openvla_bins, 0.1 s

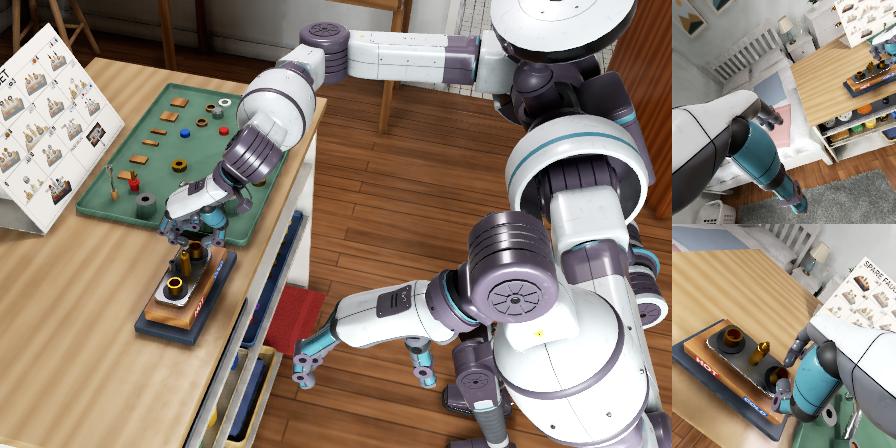R -282 41 1390, -7 72 69, -100 -8 -1, 12, tips 25 35 133, 26 78 135, 9 55 81. L 39 176 837, -7 72 69, 100 9 1, 119, tips 21 14 152, 30 -130 154, 6 -130 154. Camera 1927, 6 -73 -68

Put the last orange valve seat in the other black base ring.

128 128 128 128 128 128 34 128 128 128 128 126 128 128 128 129 128 128 128 128 128 128 255 128 128 128 128 128 128 128 128 128
